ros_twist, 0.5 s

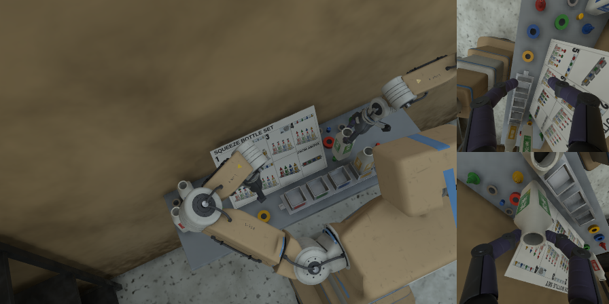R 393 -95 1030, 25 24 -94, -70 71 0, 30, tips 0 -23 145, 0 24 146. L 331 304 1059, 0 0 -100, 96 28 0, 45, tips 0 31 146, 0 -31 146. Base. Camera -113 416 2286, 45 -7 -89, -40 -91 -13

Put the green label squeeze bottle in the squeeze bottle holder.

right_twist: {linear: {x: -0.107, y: 0.201, z: -0.003}, angular: {x: 0.00, y: 0.00, z: 0.00}}
right_gripper: {position: 0.016}
right_thumb: {thumb_x: 0.000, thumb_y: 0.000, thumb_z: 0.000}
right_index: {index_x: 0.000, index_y: 0.000, index_z: 0.000}
left_twist: {linear: {x: 0.000, y: 0.001, z: 0.000}, angular: {x: 0.00, y: 0.00, z: 0.00}}
left_gripper: {position: 0.045}
left_thumb: {thumb_x: 0.000, thumb_y: 0.000, thumb_z: 0.000}
left_index: {index_x: 0.000, index_y: 0.000, index_z: 0.000}
cmd_vel: {linear: {x: 0.000, y: 0.000}, angular: {z: 0.000}}
